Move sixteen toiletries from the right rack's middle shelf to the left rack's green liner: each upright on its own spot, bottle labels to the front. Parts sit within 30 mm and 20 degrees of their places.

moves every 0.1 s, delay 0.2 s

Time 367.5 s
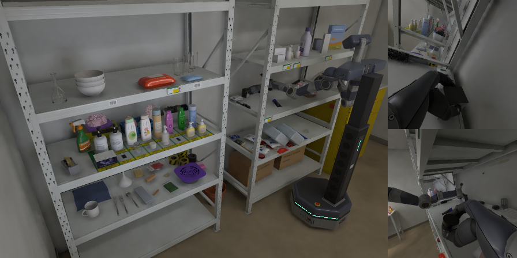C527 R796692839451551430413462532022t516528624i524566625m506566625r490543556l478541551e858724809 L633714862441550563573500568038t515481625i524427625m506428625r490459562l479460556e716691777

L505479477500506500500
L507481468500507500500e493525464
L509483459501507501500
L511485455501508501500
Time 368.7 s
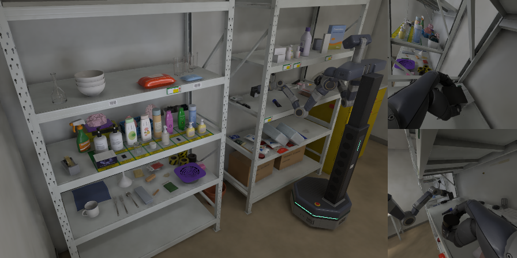C527 R796692839451551430413462532022t516528624i524566625m506567625r490543556l478541551e858724809 L644696817462548579590501543038t515481625i524427625m506428625r490459562l479460556e724719735

L527494459493512499500
L528494460492511499500
L529495460493510499500
L529495461495509499500
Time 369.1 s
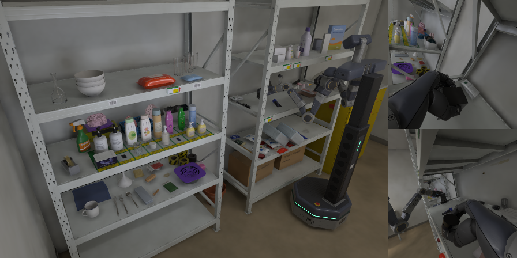C527 R796692839451551430413462532022t516528624i524566625m506567625r490543556l478541551e858724810 L655694797476553581596503527038t515481625i524427625m506428625r490459562l479460556e734724725

L527496464496507499500
L525497468497506499500
L520497474499504499500
L514498480499503499500e508501496
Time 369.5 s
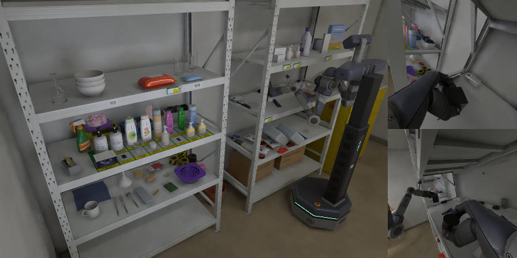C527 R796692839451551430413462532022t516528624i524566625m506567625r490543556l478541551e858724810 L667692780486560579599504514038t515481625i524427625m506428625r490459562l479460556e743726722

L508499489e502500496
Le499500498
hold
L500500499
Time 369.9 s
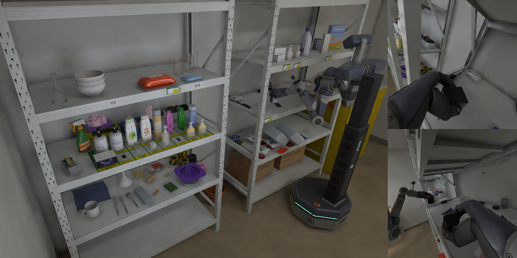C527 R797692839451551430413462532022t516528624i524566625m506567625r490543556l478541551e858724810 L674691772490561579599504510038t515481625i524427625m506428625r490459562l479460556e747727721

hold
hold
hold
hold
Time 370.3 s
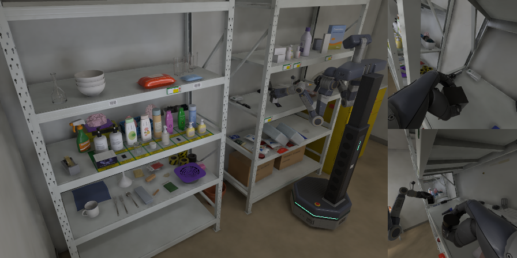C527 R796692839451551430413462532022t516528624i524566625m506567625r490543556l478541551e858724810 L674692772491561579600503509038t515481625i524427625m506428625r490459562l479460556e747727721

hold
hold
hold
hold
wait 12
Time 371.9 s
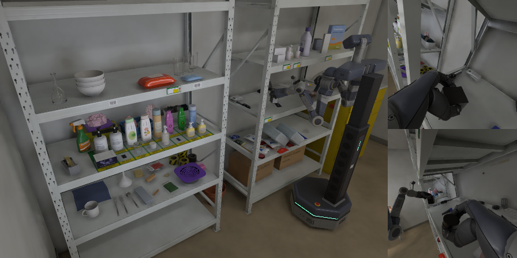C527 R796692839451551430413462532022t516528624i524566625m506567625r490543556l478541551e858724810 L674692772491561579600503509038t515481625i524427625m506428625r490459562l479460556e747727721

hold
B498502500
Rt500523492i498488496 B490507500
B479516500
B468524500
B460530500
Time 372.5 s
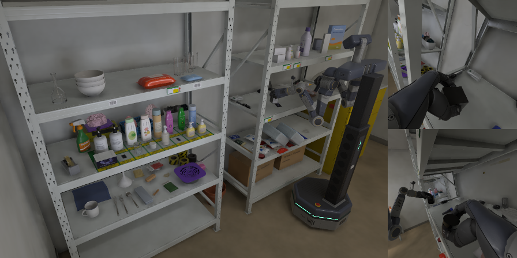C527 R796692837451551429413462532022t515529624i523565625m506567625r490543556l478541551e858724807 L674692770491562578600503509038t515481625i524427625m506428625r490459562l479460556e747727719

B455534500
B454535501
B455533501
B460530500
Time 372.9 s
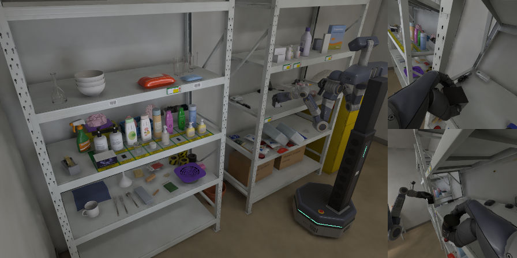C527 R795692812451551430413461532022t514529624i523565625m506567625r490543556l478541551e856724786 L672691745490561579599503509038t515481625i524427625m506428625r490459562l479460556e746727698

B468525500
B478517500
B489508500
B497503500
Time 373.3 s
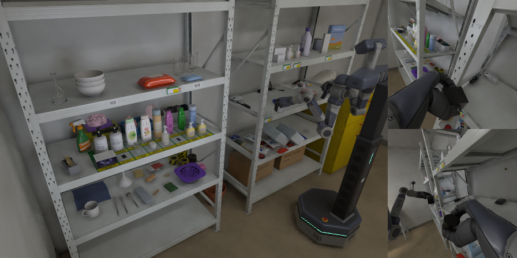C527 R793692791451552430413462532022t514529624i523565625m506567625r490543556l478541551e855724764 L670692724491561579600503509038t515481625i524427625m506428625r490459562l479460556e744727676

Rt503523492 B501503500
B501507500
B500512500
B499516500
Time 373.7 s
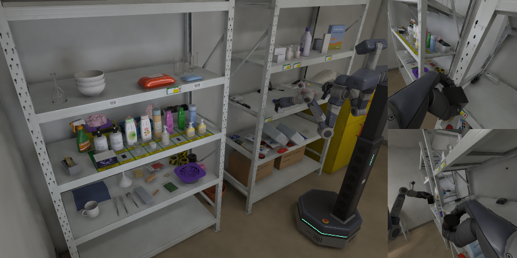C527 R793692791451551429414462532022t514529624i523565625m506567625r490543556l478541551e854724760 L670692723491561578600504509038t515481625i524427625m506428625r490459562l479460556e743727672

B499520500
B499524500
B500527500
B500530500
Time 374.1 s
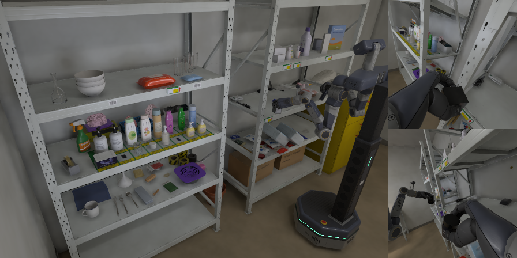C527 R786692785451551430413462532022t515529624i523565625m506567625r490543556l478541551e848724757 L663691718490561579599503509038t515481625i524427625m506428625r490459562l479460556e738727668

B500533500
B500537500
B500540500
B500543500
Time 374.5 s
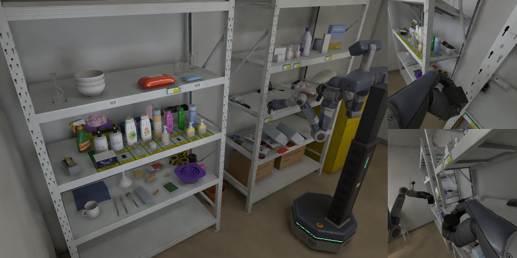C527 R774692778451551429413462532022t515529624i523565625m506567625r490543556l478541551e837724749 L652692711491561578600503509038t515481625i524427625m506428625r490459562l479460556e727727661

B499546500
B499549500
B500552500
B500554500
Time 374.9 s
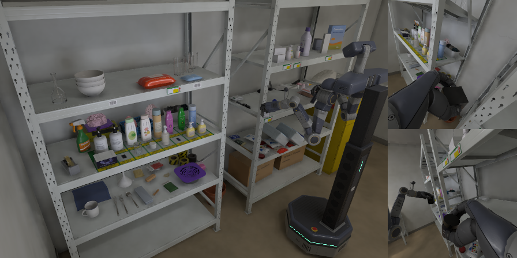C527 R758692767451551429413462532022t515529624i523565625m506567625r490543556l478541551e821724739 L635692699491561578600503509038t515481625i524427625m506428625r490459562l479460556e711727650

B500557499
B500559499
B500561500
B499562500
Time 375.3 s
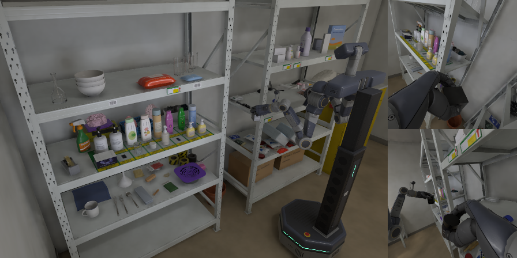C527 R737692753451551430414462532022t515529624i523565625m506567625r490543556l478541551e801724725 L614692686491561578600503509038t515481625i524427625m506428625r490459562l479460556e690727637

B499564500
B499566500
B500567500
B500568500
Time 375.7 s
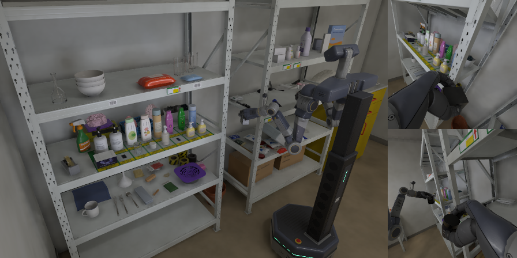C527 R714692737451551430413462532022t515529624i523565625m506567625r490543556l478541551e778724710 L591692670491561578600503509038t515481625i524427625m506428625r490459562l479460556e667727622

B500569500
B499569500
B499569500
B500570500
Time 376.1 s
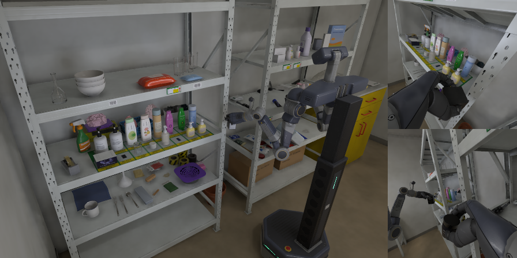C527 R688692721451551430413462532022t515529624i523565625m506567625r490543556l478541551e752724693 L565692654491561578600503509038t515481625i524427625m507428625r490459562l479460556e642727605

B500570500
B500570499
B499569499
B499568500
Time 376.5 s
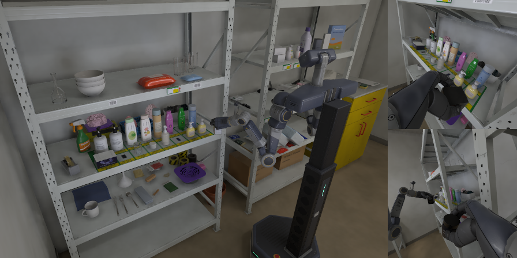C527 R662692703451551430413462532022t515529624i523565625m506567625r490543556l478541551e726724676 L539692636491561579600503509038t515481625i524427625m507428625r490459562l479460556e616727588

B499567500
B500567500
B500566500
B500564500
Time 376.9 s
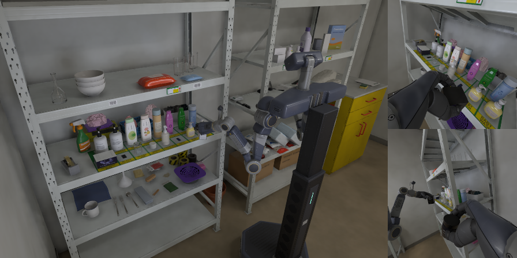C527 R636692686451551430414462532022t515529624i523565625m506567625r490543556l478541551e701724659 L513692620491561579600503509038t515481625i524427625m507428625r490459562l479460556e590727571

B500562500
B499560500
B499558500
B500555500
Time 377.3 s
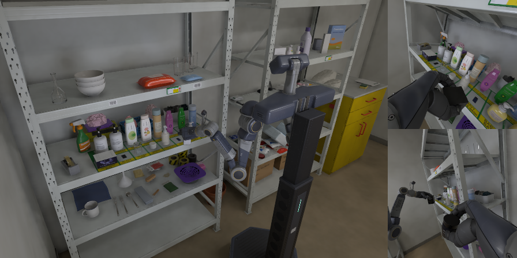C527 R612692671451551430413462532022t515529624i523565625m506567625r490543556l478541551e677724643 L489692604491561579600503509038t515481625i524427625m507428625r490459562l479460556e566727555

B500553500
B500551500
B500548499
B500545499
